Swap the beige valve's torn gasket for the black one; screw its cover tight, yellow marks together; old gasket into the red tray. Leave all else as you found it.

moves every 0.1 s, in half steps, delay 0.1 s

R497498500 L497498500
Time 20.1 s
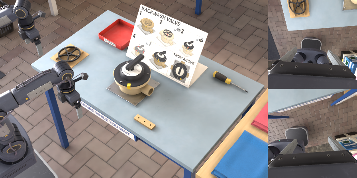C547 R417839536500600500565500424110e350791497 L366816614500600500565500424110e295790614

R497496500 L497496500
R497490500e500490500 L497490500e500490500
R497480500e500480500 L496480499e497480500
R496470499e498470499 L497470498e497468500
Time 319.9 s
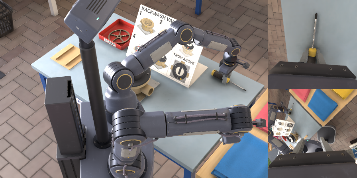C547 R562781459495587550508550414056e486728424 L601885617499600501437500423027e537786598

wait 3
L500496497
L500494497
hold
hold
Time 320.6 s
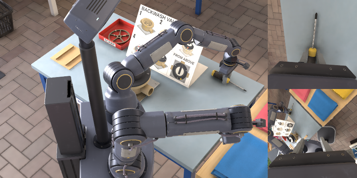C547 R562781459495587550508550414056e486728424 L601885617499600501437500422027e537786598

L498498499
L498498499500500500530
hold
hold
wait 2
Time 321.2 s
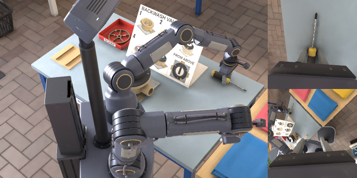C547 R562781459495587550508550414056e486728424 L601885617499600501437500422045e537786597

hold
hold
L498488499
L498474499
L498450499
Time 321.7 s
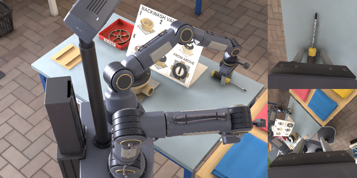C547 R562781459495587550508550414056e487728424 L601885617499600501437500422057e537785597

L498430499
L498412499
L498406499
L498408499
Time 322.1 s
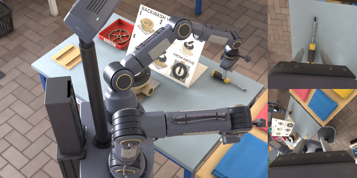C547 R562781459495587550508550414056e486728424 L601871617499600501437500422057e534777597

L497422500
L498444499
L498464499
L498482499
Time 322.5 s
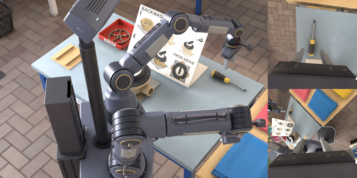C547 R562781459495587550508550414056e487728424 L601855617499600501437500422057e531769595

hold
hold
hold
hold
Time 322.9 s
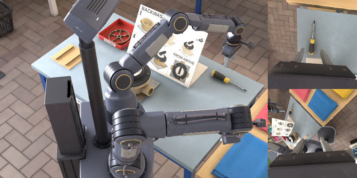C547 R562781459495587550508550414056e487728424 L601853617499600501437500422057e531768595

hold
L497500500
hold
hold
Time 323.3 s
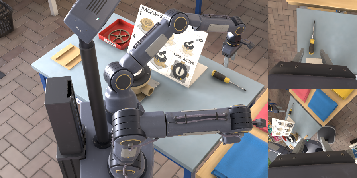C547 R562781459495587550508550414056e487728424 L601853617499600501437500422057e531768595

hold
hold
hold
hold
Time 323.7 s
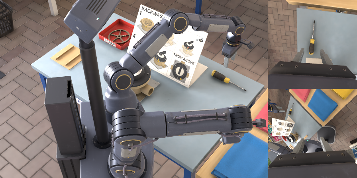C547 R562781459495587550508550414056e487728424 L601853617499600501437500422057e531768595

done
